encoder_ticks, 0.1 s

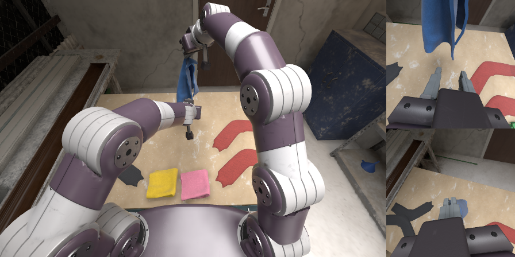R joints -17 26 7 59 13 45 -18, 632 22 1275, 61 35 -71, 50 -87 0, 3. L joints -28 -11 62 81 -78 15 92, 525 8 1075, 73 -10 -68, -13 -99 0, 40. Torso joints 727. Base. Head 0 52. Camera 18 0 1596, 62 0 -79, 0 -100 0
1854,2338,2127,2723,2193,2560,1838,3,1731,1921,2750,2966,1163,2219,3092,40,727,0,0,2048,2048,2639

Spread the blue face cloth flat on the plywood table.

1855,2338,2127,2722,2195,2560,1836,0,1728,1925,2819,2877,1118,2237,3145,40,727,0,0,2048,2047,2639
